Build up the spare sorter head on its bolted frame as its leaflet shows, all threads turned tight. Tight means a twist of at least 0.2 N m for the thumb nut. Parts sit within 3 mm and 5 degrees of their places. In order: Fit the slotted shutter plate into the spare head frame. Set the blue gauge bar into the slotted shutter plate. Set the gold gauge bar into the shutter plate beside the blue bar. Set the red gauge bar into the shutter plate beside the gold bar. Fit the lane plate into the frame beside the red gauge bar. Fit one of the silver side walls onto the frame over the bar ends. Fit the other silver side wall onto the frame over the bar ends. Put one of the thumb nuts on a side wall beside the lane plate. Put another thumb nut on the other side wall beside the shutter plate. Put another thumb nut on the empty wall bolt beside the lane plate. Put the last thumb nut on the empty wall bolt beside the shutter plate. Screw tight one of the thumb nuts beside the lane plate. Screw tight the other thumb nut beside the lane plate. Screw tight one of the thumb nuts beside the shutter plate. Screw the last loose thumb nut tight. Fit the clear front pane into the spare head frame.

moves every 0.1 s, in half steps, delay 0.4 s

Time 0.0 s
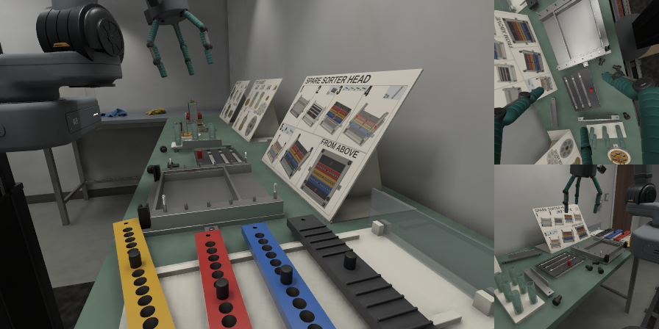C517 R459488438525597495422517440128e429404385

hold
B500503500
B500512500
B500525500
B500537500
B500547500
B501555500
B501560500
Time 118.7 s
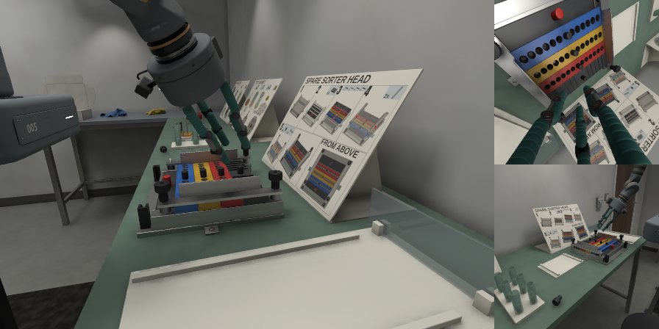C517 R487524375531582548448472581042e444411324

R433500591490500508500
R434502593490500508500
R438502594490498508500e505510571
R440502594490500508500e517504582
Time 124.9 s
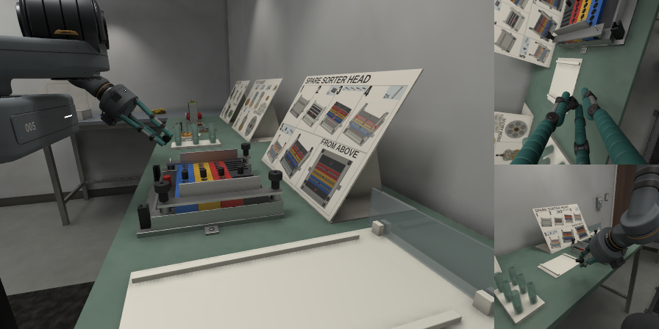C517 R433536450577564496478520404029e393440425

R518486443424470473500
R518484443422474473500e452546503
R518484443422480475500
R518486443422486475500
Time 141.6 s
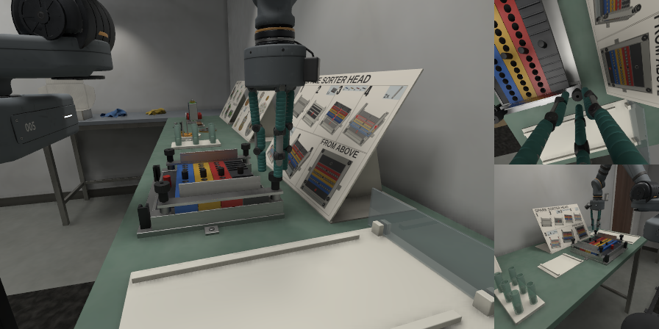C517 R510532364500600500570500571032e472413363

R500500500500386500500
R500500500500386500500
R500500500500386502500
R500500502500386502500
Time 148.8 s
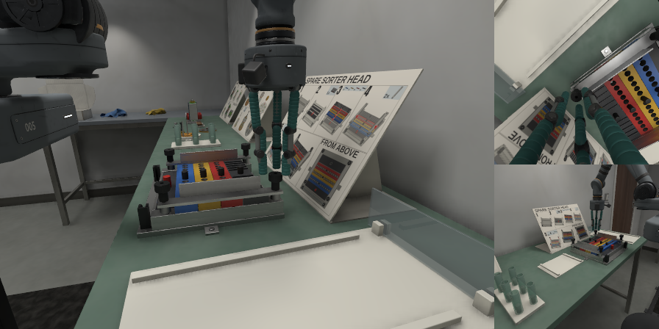C517 R510532364500600500405500469032e474412356

R500512500500432500500
R500516500500476500500
R500512500500496500500
hold
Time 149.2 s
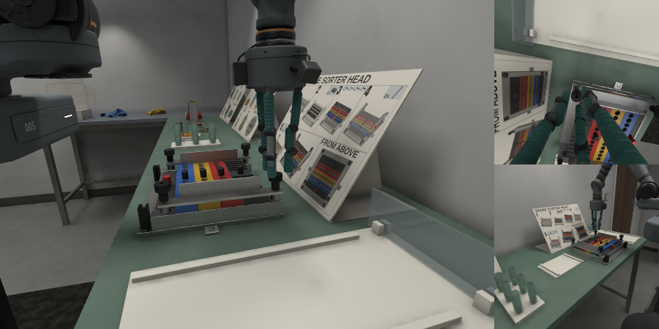C517 R511533364500600500463500407032e475413354

hold
hold
R500500500500548500482
R500500500502594500500
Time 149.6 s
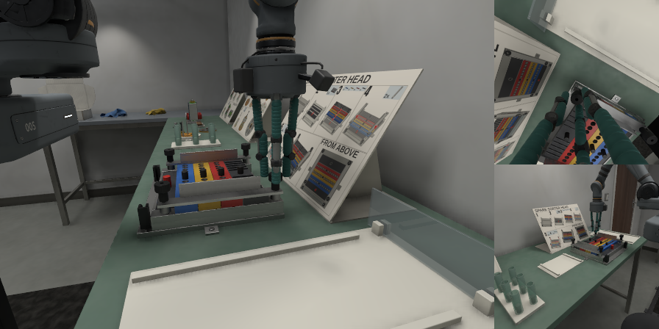C517 R511536364500600500494500400032e477414353

R500500502502612500500
R498500500500612500500
R500500500500612500500
R500500500502612500500e498500516
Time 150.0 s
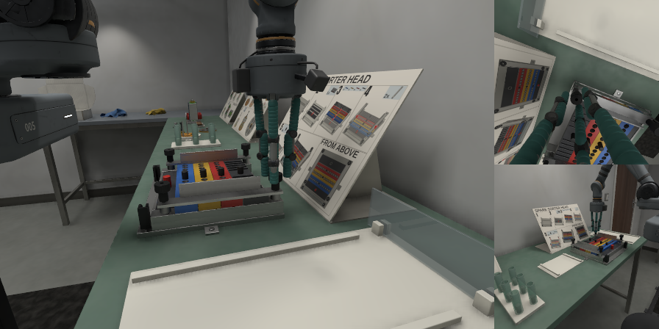C517 R511535364500600500480500402032e477414354

R500500500502612500500
R500500500500612500500
R500500500502612500500
R498500500502612500500
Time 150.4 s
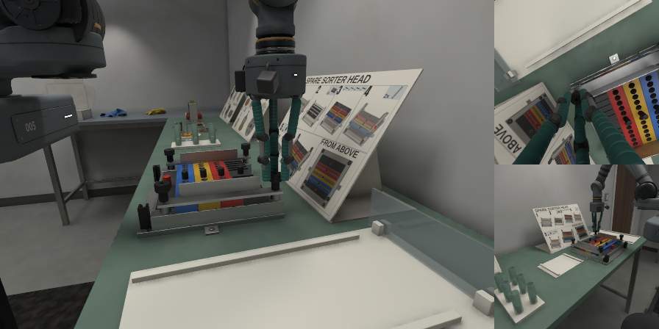C517 R511536364500600500408500460023e477414356

R498500500502610500500
R498500500502610500500
R499500498502612500500
R499500498502614500500
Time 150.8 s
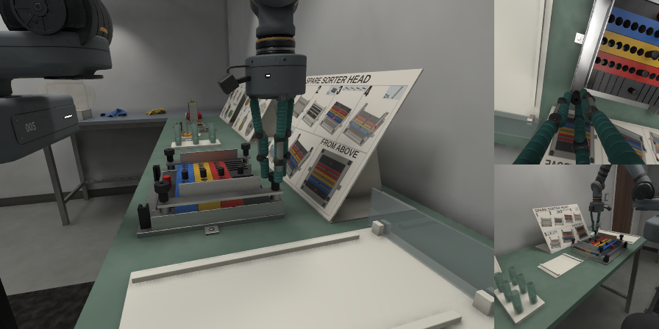C517 R511536364500600500409500542023e476414359

R497500497502614500500
R497500497502612500500
R497500497502612500500
R497500497500612500500
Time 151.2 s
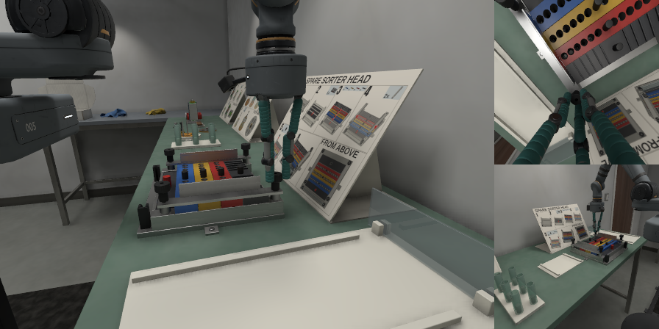C517 R511536365500600500461500592023e475414361

R497500497500612500500
R495498497502614500500
R495498497502614500500
R495498497502614500500
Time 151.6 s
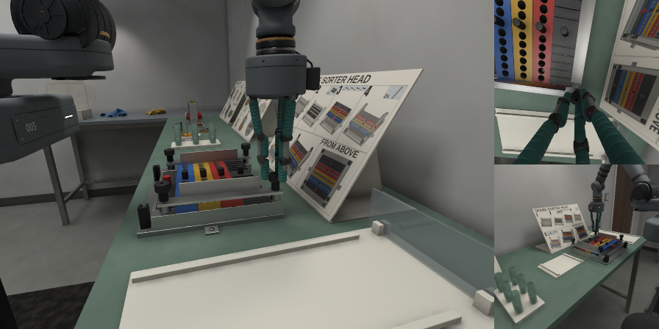C517 R511536365501600500552499585023e474415362

R495498497501612502500
R494498499501610502500
R494498499500590502500
R494498499500566500500
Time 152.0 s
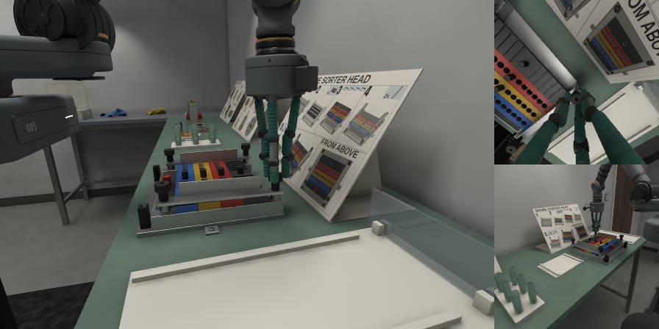C517 R511536365501600500598499518023e473415364

R496498499500536500500
R496498499500514502500
hold
hold
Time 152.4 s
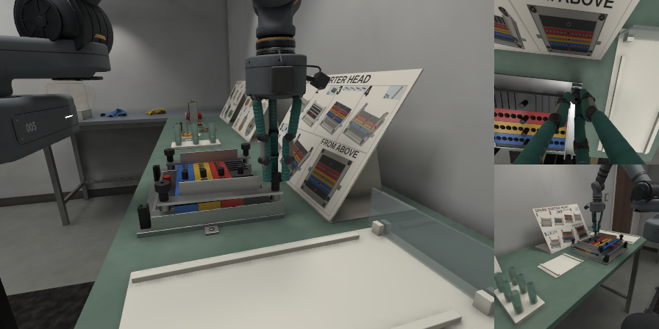C517 R511536365500600500589500454023e472417366

R497498497500524500500
R497498497502550500500
R497500497502560500500
R497500497500558500500
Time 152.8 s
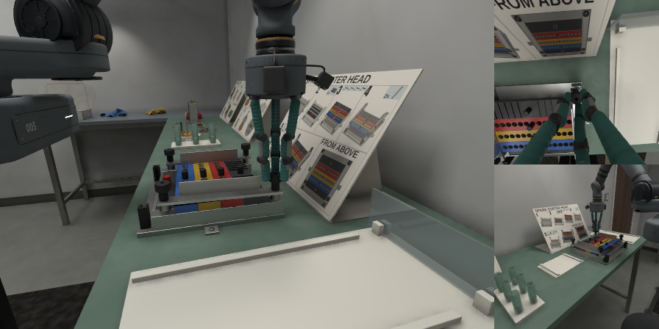C517 R511536365500600500580500440023e472417366

R495500497500538502500
hold
R495500497500504502500
hold
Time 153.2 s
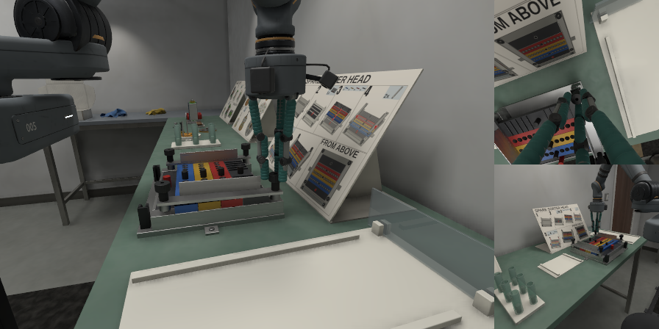C517 R511536365501600501555500417023e471417366

R495500497500504502500
R495500497500526502500
R495500497500550502500
R495500497500560502500
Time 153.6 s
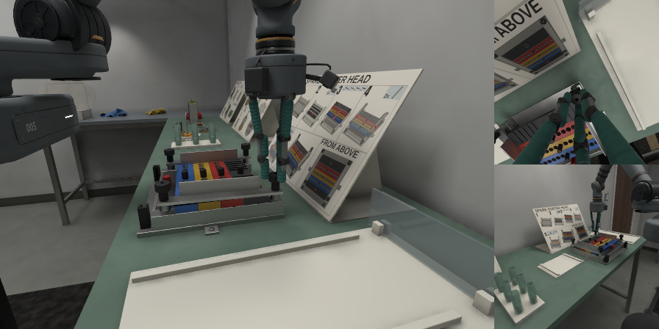C517 R511536365501600500546500411023e471417367

R493500496500558500500
R493500496500538500500
hold
hold
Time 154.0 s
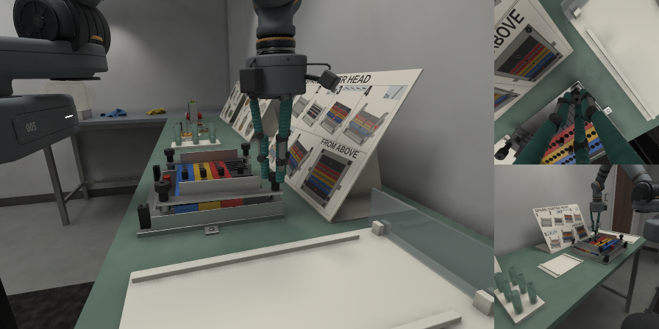C517 R511536365501600500524500403023e471418367

R498500500500500500500
hold
R498500500500498500500
hold
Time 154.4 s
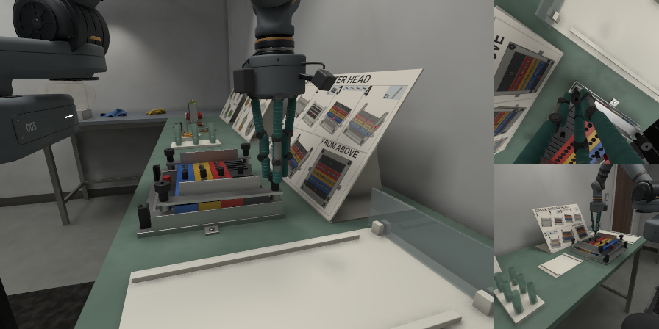C517 R511536365501600500503500400023e470418367

R500500500500500500500
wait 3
R500500500500500500510
R500500500500500500506
hold
hold
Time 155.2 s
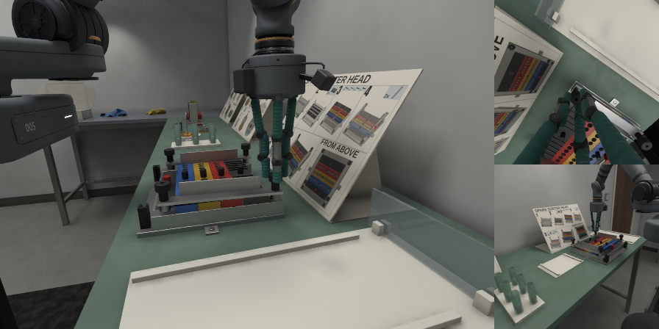C517 R511536365501600500502500400023e470418367

hold
hold
R498480500500484502505
R496462499500466502500
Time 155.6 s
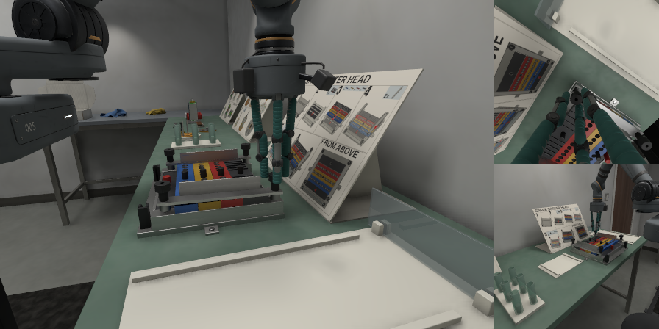C517 R511536365501600500502500400029e470418367

R498470500500442502500
R501488502500422502500
R505496505500414502500
R505498505500414500500
R503498505500414500500
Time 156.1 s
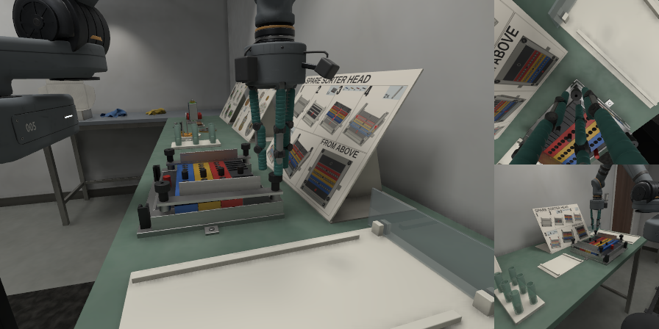C517 R511531365501600500520500402034e468416367

R503496505500412500500
R505496503500412500500
R505498503500414500500
R503498505500414500500
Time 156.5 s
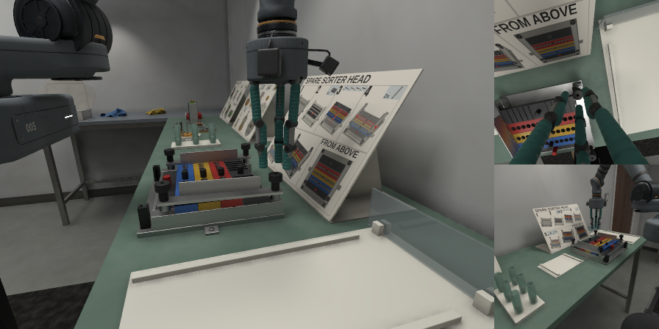C517 R511530366500600500575500434034e469415367

R503496505500414500500
R505496505500412500500
R505496505500412500500
R503498505500412500500
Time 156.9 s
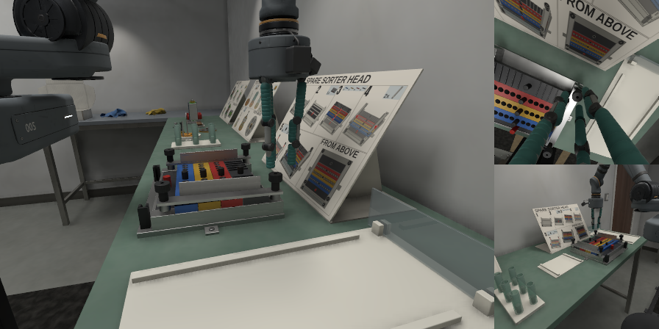C517 R512529366500600500600500494034e470414366

R503498505500412500500
R505496505500414500500
R505496503500414502500
R503496503500412502500
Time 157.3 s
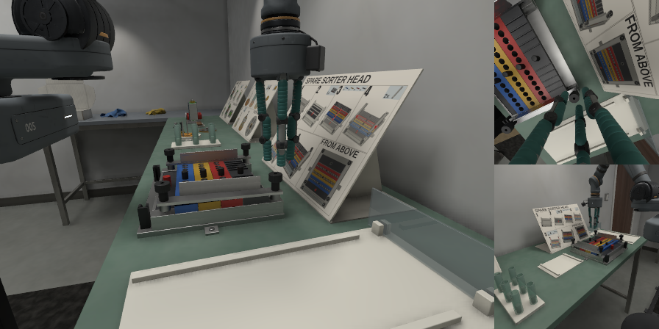C517 R513528368500600500582500557034e470413365

R503498503500414500500
R503496505500414500500
R505496505500412500500
R505498505500412500500
